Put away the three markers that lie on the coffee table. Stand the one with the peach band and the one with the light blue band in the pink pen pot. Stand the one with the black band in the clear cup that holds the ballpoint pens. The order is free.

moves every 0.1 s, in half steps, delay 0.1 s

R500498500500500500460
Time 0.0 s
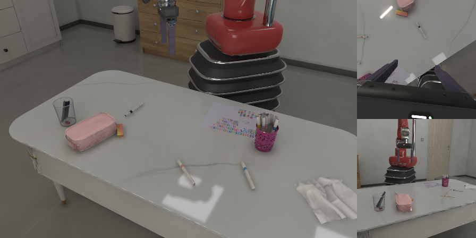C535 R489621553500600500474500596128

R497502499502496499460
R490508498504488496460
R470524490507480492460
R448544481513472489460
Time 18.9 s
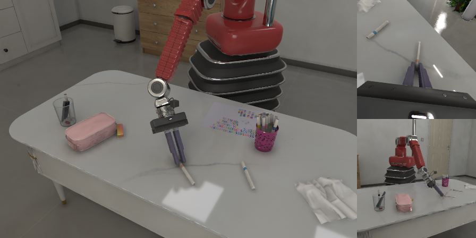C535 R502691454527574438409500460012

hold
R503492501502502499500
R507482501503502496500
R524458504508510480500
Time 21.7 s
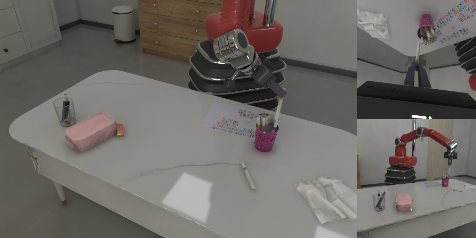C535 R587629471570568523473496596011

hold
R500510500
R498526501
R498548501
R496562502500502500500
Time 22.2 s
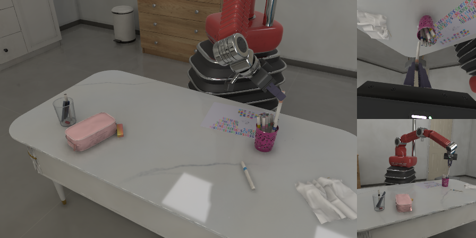C535 R587633471570568523473496596011

R496572502
R498572501
R499568503500500500500
R499562503
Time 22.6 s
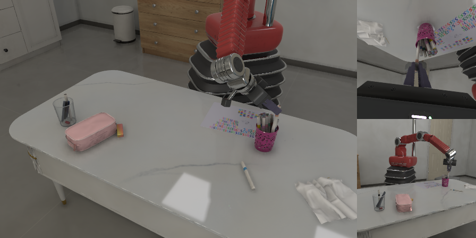C535 R587649471570568523473495596011

R498552501
R499544503
R499538503
R500534500
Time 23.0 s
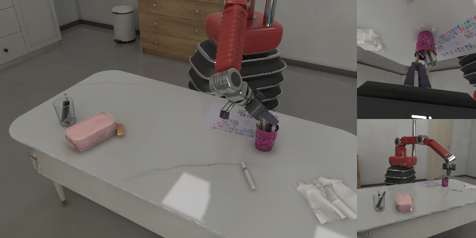C535 R586659472570568523473496596011

R500524500
R501516502500500500510
R500506500500500500508
hold
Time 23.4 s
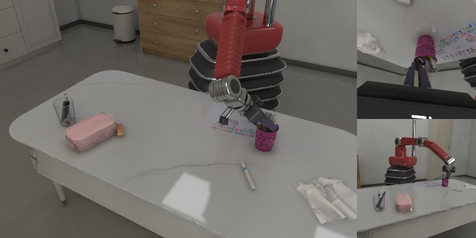C535 R586665472570568523473496596011

hold
hold
hold
hold
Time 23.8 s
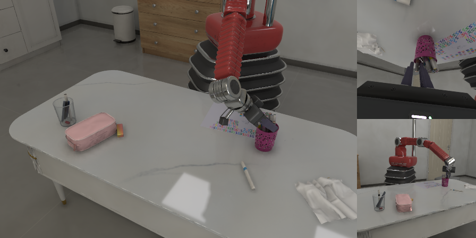C535 R586665472570568523473495596019

hold
R497490499
R493480499
R485466496
R479452495
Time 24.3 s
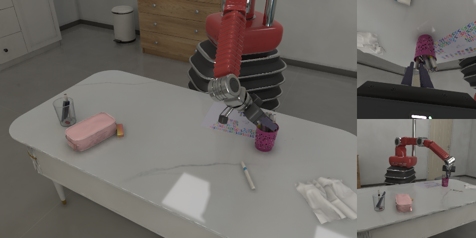C535 R585662472570568523473495596019

R473440491
R470436488500504500527
R462442481499522503500
R455458469500542504500
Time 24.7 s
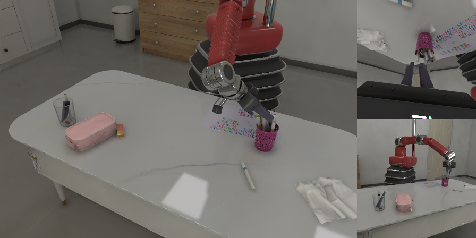C535 R579651469570568520476496597019

R453490459500558504500
R457528454500568504500
R459560453498574505500
R462580452497576508500
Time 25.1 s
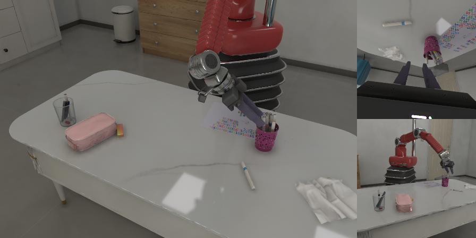C535 R569654459569571484526496596046

R463598453499576507500
R468608458499574507500
R473602469499564507500
R481586480499550507500
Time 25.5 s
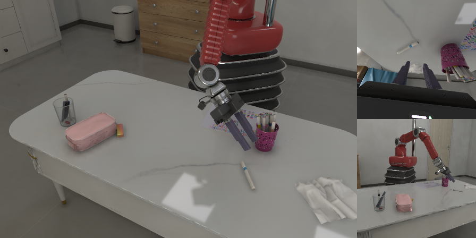C535 R563672452552573456567498574046

R487560488498532505500
R497538495499516503500
R500516496
R501504497
